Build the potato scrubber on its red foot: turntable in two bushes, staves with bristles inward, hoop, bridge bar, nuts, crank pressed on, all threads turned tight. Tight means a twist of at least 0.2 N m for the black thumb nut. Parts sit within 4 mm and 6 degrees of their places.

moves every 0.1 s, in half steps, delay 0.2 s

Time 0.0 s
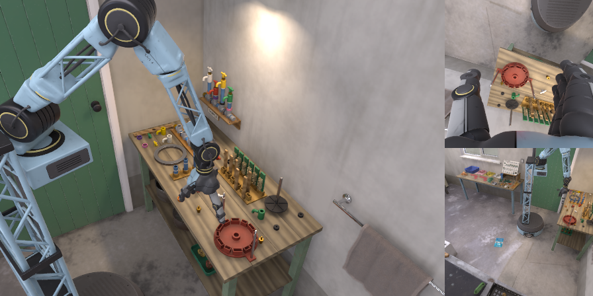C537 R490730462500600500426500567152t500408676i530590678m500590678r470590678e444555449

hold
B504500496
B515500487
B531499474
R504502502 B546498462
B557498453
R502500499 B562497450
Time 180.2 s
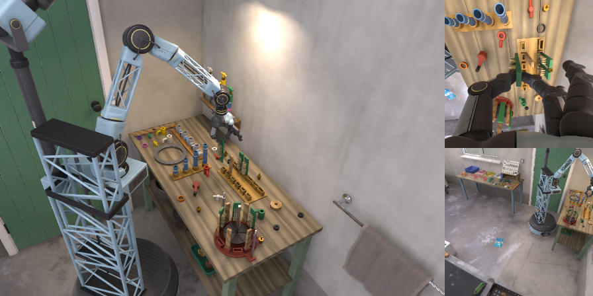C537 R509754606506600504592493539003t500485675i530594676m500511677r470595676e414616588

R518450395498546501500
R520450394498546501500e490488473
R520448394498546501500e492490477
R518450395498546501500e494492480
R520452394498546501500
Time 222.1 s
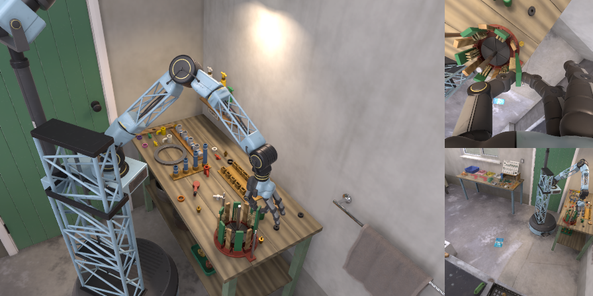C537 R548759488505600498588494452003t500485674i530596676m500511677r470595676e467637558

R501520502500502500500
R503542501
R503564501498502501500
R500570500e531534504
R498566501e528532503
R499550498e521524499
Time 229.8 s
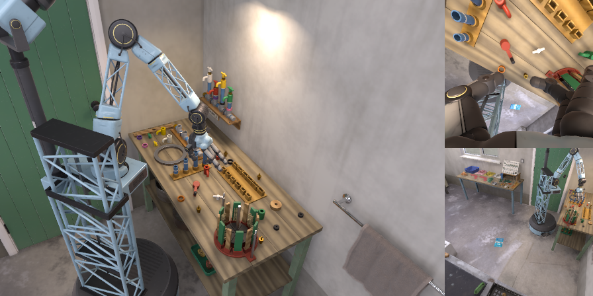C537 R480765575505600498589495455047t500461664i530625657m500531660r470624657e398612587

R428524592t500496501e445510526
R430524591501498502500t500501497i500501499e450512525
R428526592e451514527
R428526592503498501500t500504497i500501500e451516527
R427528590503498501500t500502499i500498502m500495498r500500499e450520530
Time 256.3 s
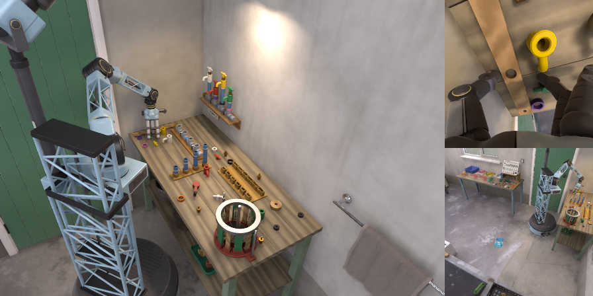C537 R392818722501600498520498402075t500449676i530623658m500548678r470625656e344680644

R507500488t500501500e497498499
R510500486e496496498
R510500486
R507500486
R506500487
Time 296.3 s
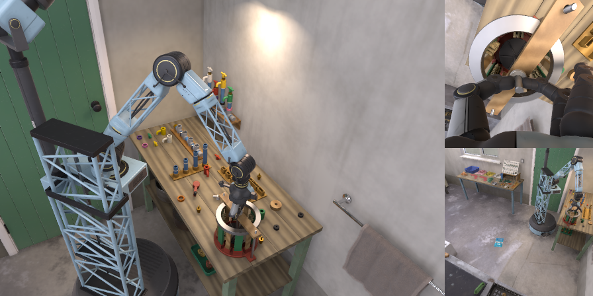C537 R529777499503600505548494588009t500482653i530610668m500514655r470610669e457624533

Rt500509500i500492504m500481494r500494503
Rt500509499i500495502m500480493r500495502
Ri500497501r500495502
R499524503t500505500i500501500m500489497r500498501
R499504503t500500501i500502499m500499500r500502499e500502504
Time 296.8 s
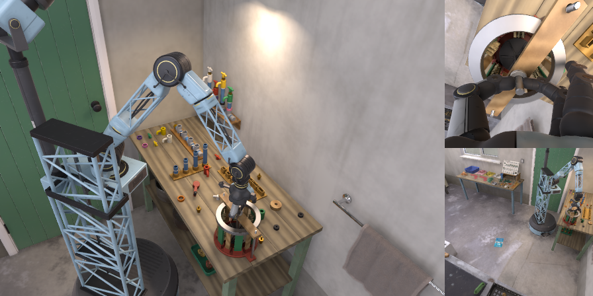C537 R528777499503600504548495588009t500483652i530598675m500515655r470597675e457624533

R499480503t500499500
R498452501m500501500
R504430502t500501499i500501500m500499500
R515424505500504500500t500501499m500499499
R536446515500508500500t500496500i500503499m500503500r500504498
R563474524498514501500t500490503i500513492m500510503r500513492
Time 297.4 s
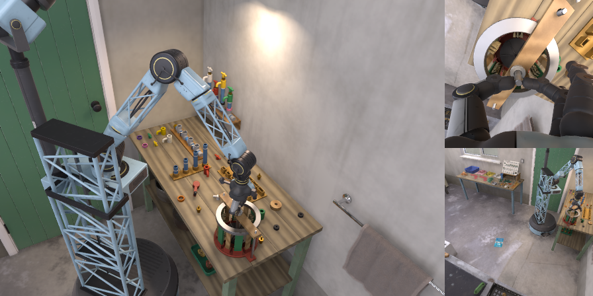C537 R529769499503600505548494588012t500481653i530600674m500516656r470599674e452621535

R583500529499518503500t500488505i500515490m500513504r500516490
R598520534499520503500t500490504i500517487r500516490
R599536536500520500500t500494503i500513490m500506502r500511492
R594550535499520498500i500509493m500503501r500509493
R588562533499520498500t500498501i500505496m500502501r500506495
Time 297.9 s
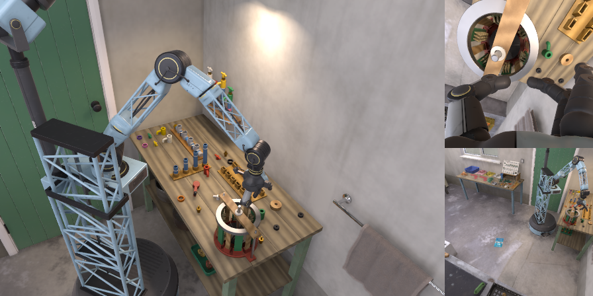C537 R545764504502600504558495581032t500471656i530615665m500527659r470615665e458625540

R585572528499518498500
R580578527500516500500i500501499r500502498e570584524
R575582528499516498500
R570588526499514498500
R559594521499512498500
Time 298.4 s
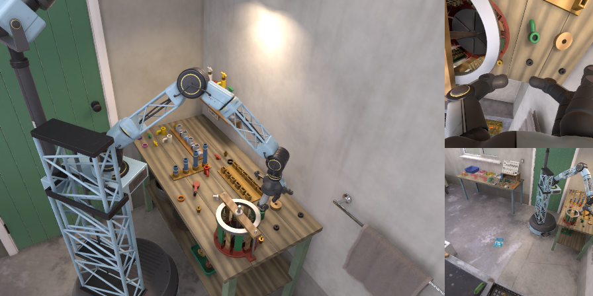C537 R567779512502600503571497570038t500468658i530624657m500530660r470624658e477644546

R541600512501510497500
R522604507
R508592502
R502568499
R499540498
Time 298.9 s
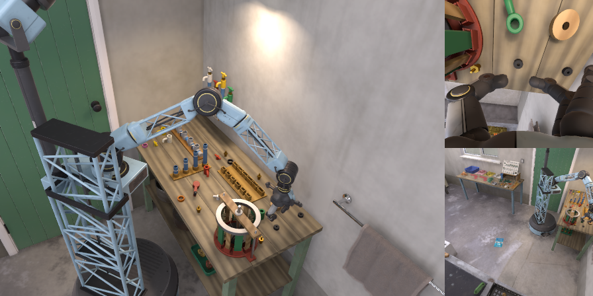C537 R580803517501600502577498563039t500468658i530624657m500530660r470625657e490665548

R497518499
hold
R500502500
hold
hold
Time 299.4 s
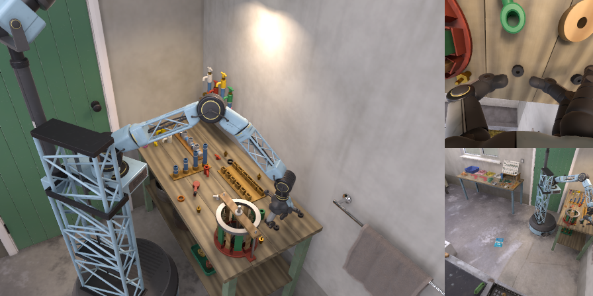C537 R580813517502600502577497563039t500468658i530624657m500530660r470625657e493671547

hold
R501512497
R502528496
R502540496e514530503
R502538499
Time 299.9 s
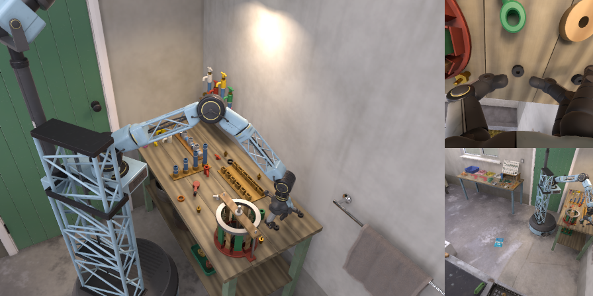C537 R580814516503600502577496563039t500468658i530624657m500530660r470625657e494671547

R499532503
R500524500t500502500m500498500
R500518500t500506500m500495500
R500510500
R500504500m500495500
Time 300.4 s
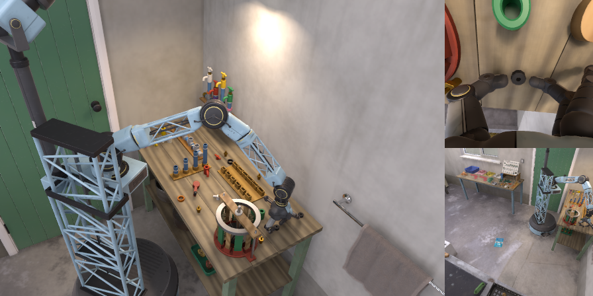C537 R580823516502600502577497563037t500469658i530624657m500529660r470625657e496678547

Rt500503500m500495500
Rm500495500
Rt500503500m500495500
Rt500500499m500498499
Rt500503498i500495504m500494497r500495504
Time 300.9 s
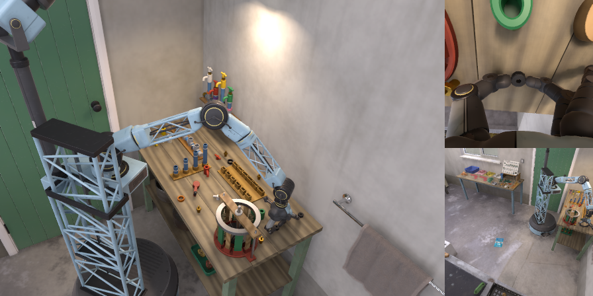C537 R580824516503600502577496563025t500474658i530624657m500522660r470625657e497679546

Rt500506496i500493506m500489494r500493506
Ri500492506m500488494r500492506
Rt500508497i500492506m500487495r500492506
Ri500492506m500488495r500492506
Rt500508497i500492505r500492505
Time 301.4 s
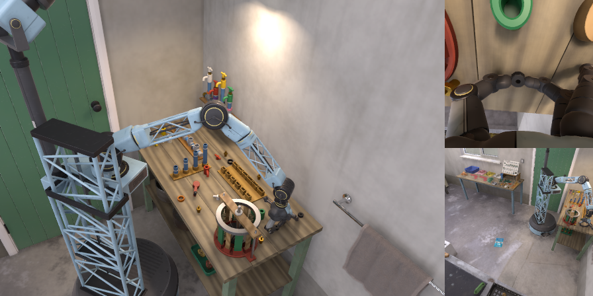C537 R580824516503600502577496563022t500475657i530617663m500520659r470617663e497679546

R498488501i500492505r500492505
R498470501i500492505r500492505
R500444500i500492505r500492505
R499420498i500492505r500492504
R495404492i500491504r500491504
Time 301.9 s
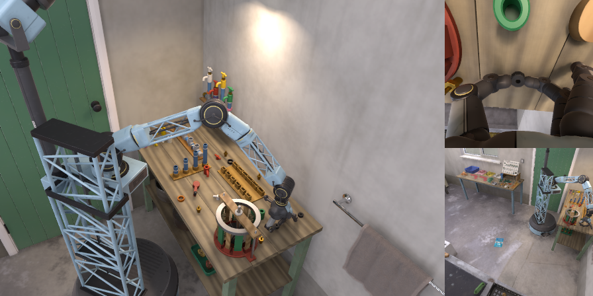C537 R580820516503600502577496563021t500475657i530606671m500520659r470606670e496677547

R485400481r500493504
R474402467
R463408455e462434489
R459410448
R458414446
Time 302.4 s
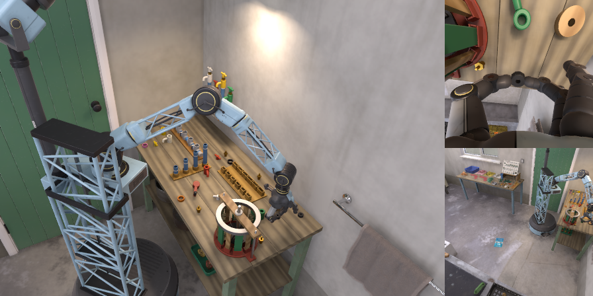C537 R577797512503600502577496563021t500475657i530595676m500520659r470596676e489661546

R456414443
R454418439499500503500
R450422437
R450428434
R445434430
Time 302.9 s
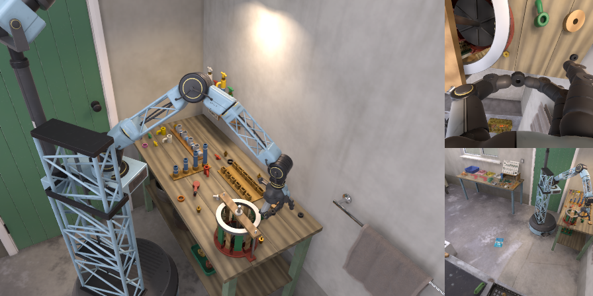C537 R566775498503600502577496563021t500475657i530595676m500520659r470595676e478645541

R442442425
R440452422e465464472
R442460425
R451474439
R463490455
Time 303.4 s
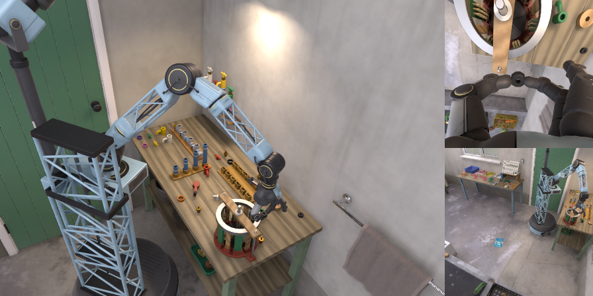C537 R552760479503600502577496563021t500475657i530595676m500520659r470595676e467633533

R480508473
R493524490
R499526498
R500516500
R499504498
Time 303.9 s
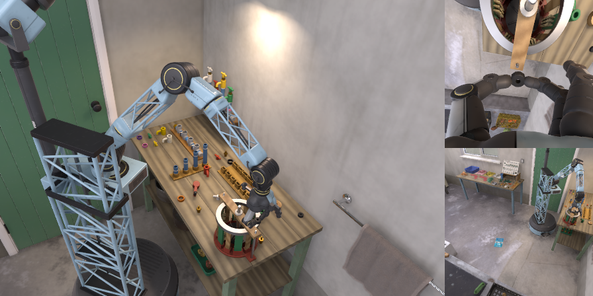C537 R545761471502600503577497563021t500475657i530595676m500520659r470595676e464630528

R498502501
hold
hold
hold
R498510501499500503500
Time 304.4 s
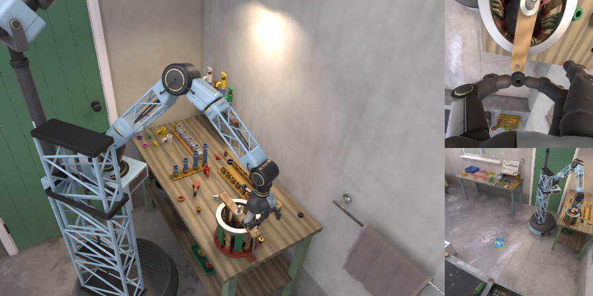C537 R545763471502600502577497563021t500475657i530595676m500520659r470595676e465631528

R499522503498500508500
R499534503498500508500
R501536502500500507500
R498534501
R498528501
R499516503
